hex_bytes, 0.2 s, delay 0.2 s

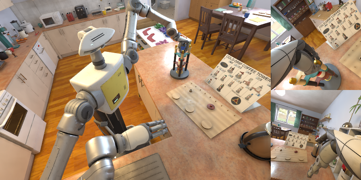R -1 511 259, 44 77 46, 85 -52 5, 104, tips 9 -10 133, 25 112 135, 7 113 135, -11 113 131. L 349 607 1031, 3 100 -2, -98 3 -17, 14, tips 16 -35 134, 26 -66 135, 6 -65 135, -11 -47 60. Base. Camera 927, -9 71 70, 99 13 0

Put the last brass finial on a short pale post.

8008008008008008000008008008008008008008008008008008008008008047BC800800800A527E985C7FF8007A67FF80079E800800822844800800800
